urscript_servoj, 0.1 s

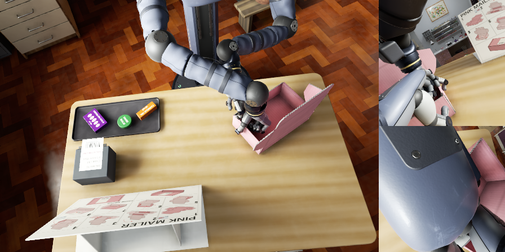R joints 83 9 -97 57 89 -74 -61, 624 -64 26, 25 -51 -83, -23 80 -56, 23, tips 16 20 107, 17 73 107, 6 43 74, -10 40 66, -22 39 60. L joints 38 4 -62 99 -20 -79 72, 570 -85 69, 47 -17 -87, -88 -8 -46, 29, tips 16 -16 107, 16 -78 107, 6 -43 75, -10 -40 66, -22 -39 59. Torso joints 706. Camera 1003 -280 943, -45 4 -89, 28 95 -10
servoj([1.4534, 0.1613, -1.6999, 0.9960, 1.5580, -1.2870, -1.0672]) # right
rq_move(195) # right
set_thumb([0.016, 0.020, 0.107]) # right
set_index([0.017, 0.073, 0.107]) # right
set_middle([0.006, 0.043, 0.074]) # right
set_ring([-0.010, 0.040, 0.066]) # right
set_little([-0.022, 0.039, 0.060]) # right
servoj([0.6600, 0.0670, -1.0884, 1.7321, -0.3540, -1.3735, 1.2566]) # left
rq_move(177) # left
set_thumb([0.016, -0.016, 0.107]) # left
set_index([0.016, -0.078, 0.107]) # left
set_middle([0.006, -0.043, 0.075]) # left
set_ring([-0.010, -0.040, 0.066]) # left
set_little([-0.022, -0.039, 0.059]) # left
set_torso([0.706])

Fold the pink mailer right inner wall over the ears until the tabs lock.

servoj([1.4556, 0.1686, -1.7003, 1.0127, 1.5553, -1.2886, -1.0573]) # right
rq_move(200) # right
set_thumb([0.017, 0.022, 0.106]) # right
set_index([0.016, 0.072, 0.107]) # right
set_little([-0.021, 0.039, 0.060]) # right
servoj([0.6593, 0.0669, -1.0880, 1.7391, -0.3540, -1.3797, 1.2533]) # left
set_index([0.016, -0.077, 0.108]) # left
set_little([-0.021, -0.039, 0.059]) # left
